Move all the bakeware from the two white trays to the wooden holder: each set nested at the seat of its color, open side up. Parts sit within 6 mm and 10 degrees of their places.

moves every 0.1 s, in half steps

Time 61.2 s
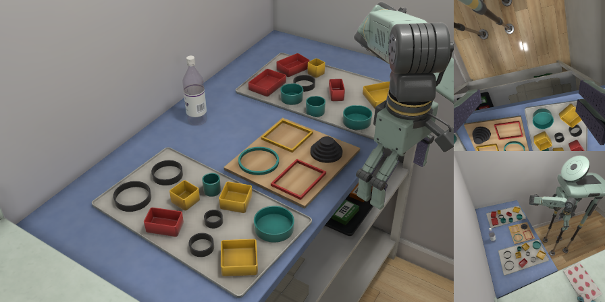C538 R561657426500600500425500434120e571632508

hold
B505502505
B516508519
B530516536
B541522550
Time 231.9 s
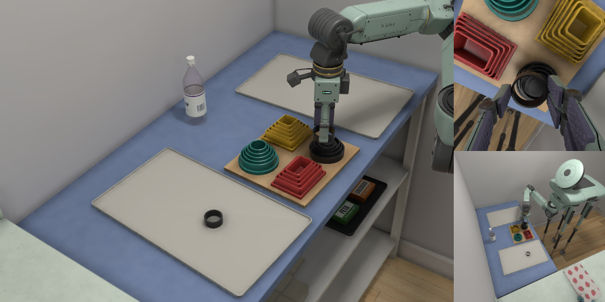C538 R546693516499600500513500599050e627649552

R516514516
hold
R500502500
hold
hold
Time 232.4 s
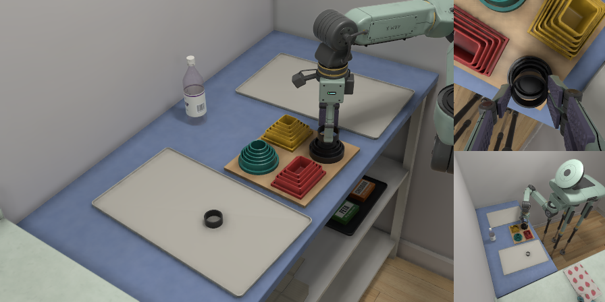C538 R548695518500600500513500599050e630651551

R497510502
R495522503
R497524502
R500520500
R501516502
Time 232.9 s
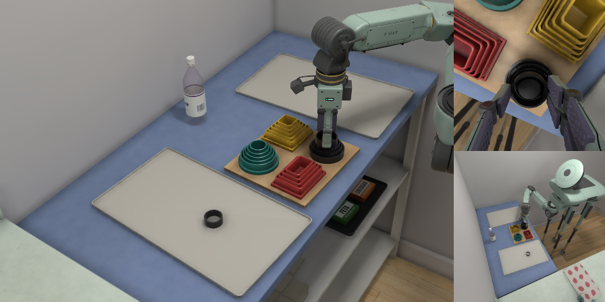C538 R547700518500600500513500599050e630653552

R500514500
R500508500
hold
hold
hold
R500500500499500498510
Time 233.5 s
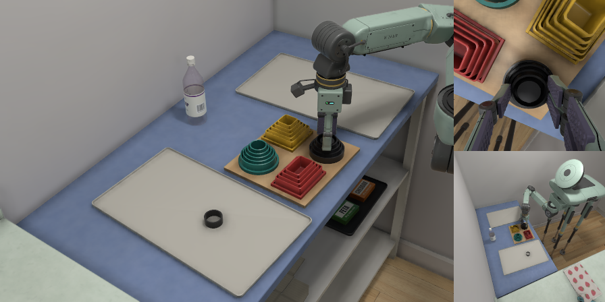C538 R547702518500600500513500599050e630654552

R500500500499500498509
hold
hold
hold
hold
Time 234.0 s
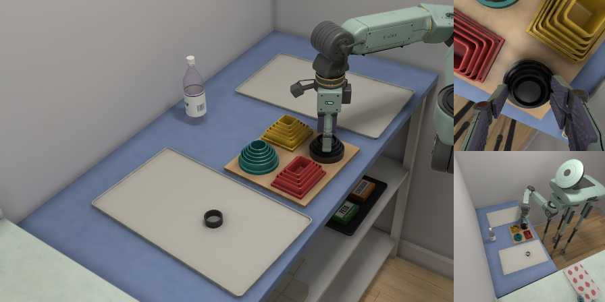C538 R547702518500600500513500599059e630654552

R499490498
R496472498
R479460485
R450460463502500499500
R425472442
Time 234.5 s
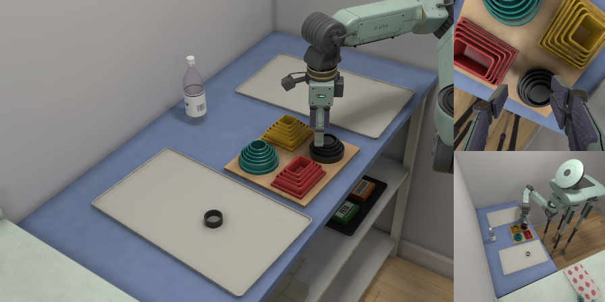C538 R542694514501600500513500599059e622648552

R415484432
R412492432
R413498433
R414502435e382502487
R413504433e377522486
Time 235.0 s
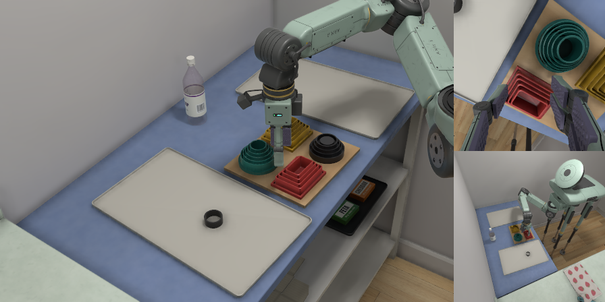C538 R516692494501600500513499599059e589639550

R413510433e387514475
R415516432e396500462
R416520434e404500457
R414522435e406506452
R419522439
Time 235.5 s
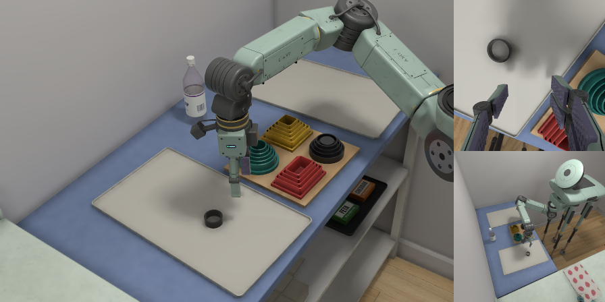C538 R493697476502600500513499599059e560641539

R426520444
R441516456
R458514469
R476508484
hold
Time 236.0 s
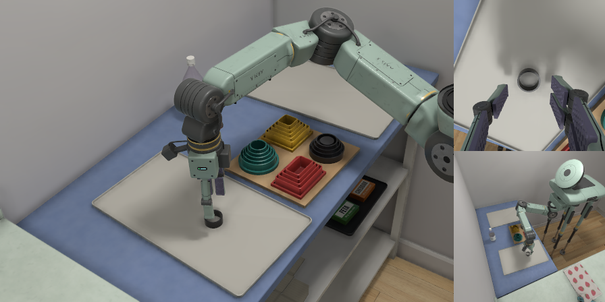C538 R481700467501600500513499599059e546643529

hold
hold
hold
R500514500499500503493
R500526500
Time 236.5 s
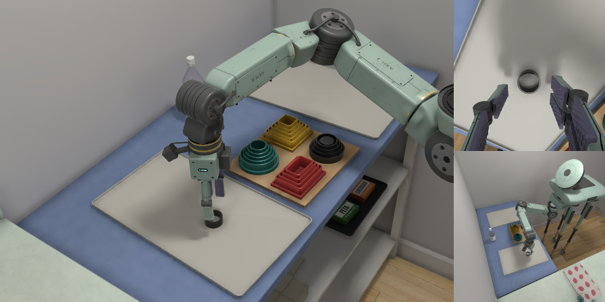C538 R481701467500600500513500599059e546643529

R500534500
R500534500
R502530499
R501520497
R500508500
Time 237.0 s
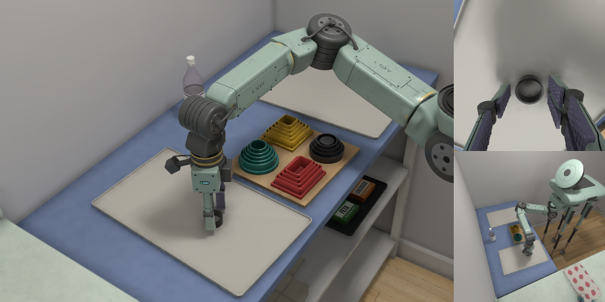C538 R481709466500600500513500599052e545647530

hold
hold
R500500500500500500480
hold
hold
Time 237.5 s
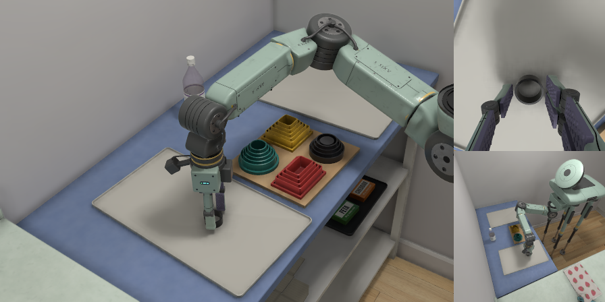C538 R481709467500600500513500599042e545647530

hold
hold
hold
hold
R500500500500500500504
hold
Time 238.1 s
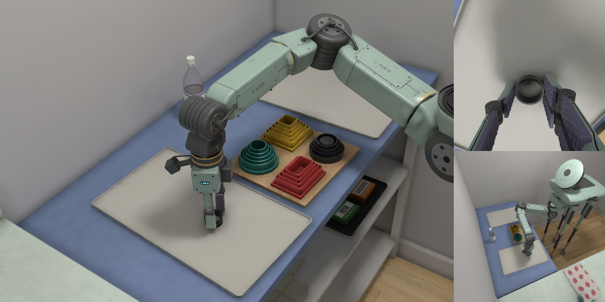C538 R481709467500600500513500599039e545647530

hold
R500492500
R500474500
R511456510
R531442524
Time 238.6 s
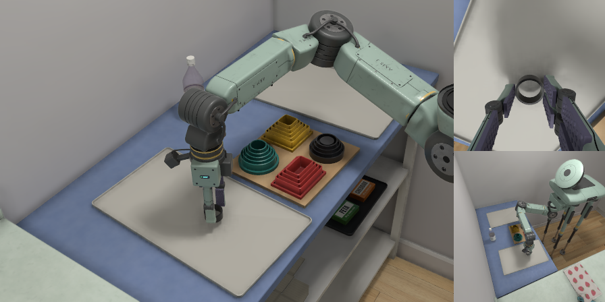C538 R482704467500600500513500599039e547644530

R552444539
R569460552
R577476561
R580482564e588500552
R579484562e586506546
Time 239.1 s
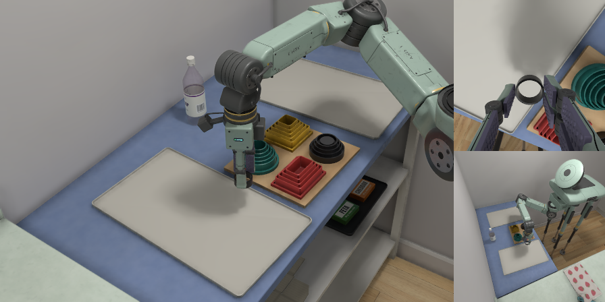C538 R500694481499600500513500599039e567640542

R580488564
R580494564
R579498562
R582500563
R582500563
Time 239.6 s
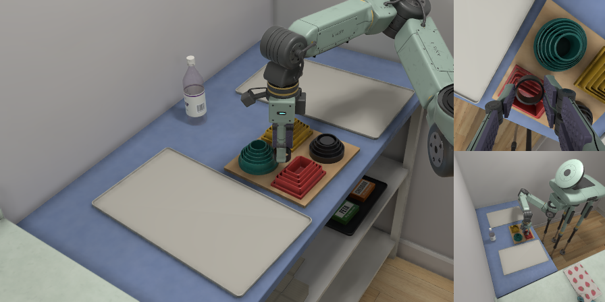C538 R519692497499600500513500599039e594643552

R583500564
R580500564e603536508
R576502560e603522496
R567506553e602498483
R552510539e576498482
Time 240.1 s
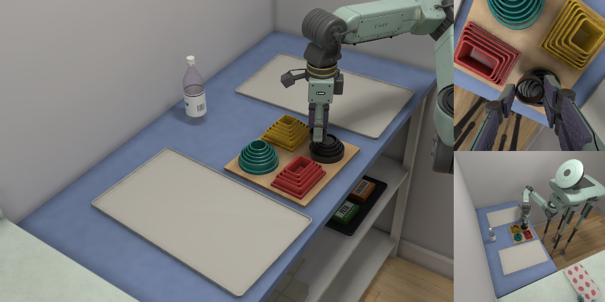C538 R543692515499600500513500599039e624649552

R532514525
R514514512
R505508504
hold
hold
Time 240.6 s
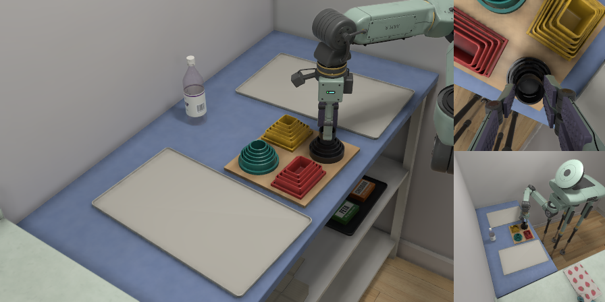C538 R547695518500600500513500599039e630651551

R500510500
R500522500
R500524500
R500518500
R500512500
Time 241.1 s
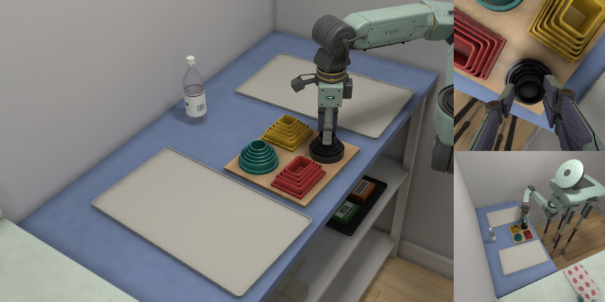C538 R547698518499600500513500599039e630652552

hold
hold
hold
R500498500
R500492500501500497500
R500490500
